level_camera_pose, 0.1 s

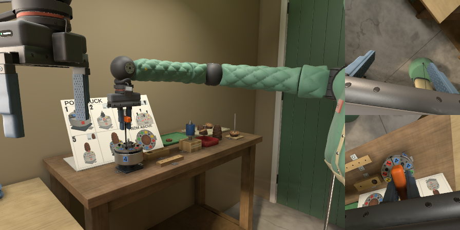R -175 172 841, 0 100 0, -82 0 -57, 15. L -169 55 326, 0 100 0, 30 0 95, 110. Base. Camera 350, 0 16 99, 100 1 0
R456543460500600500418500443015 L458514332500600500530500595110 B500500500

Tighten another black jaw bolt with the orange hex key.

R456543460500600500401500490000 L458514331
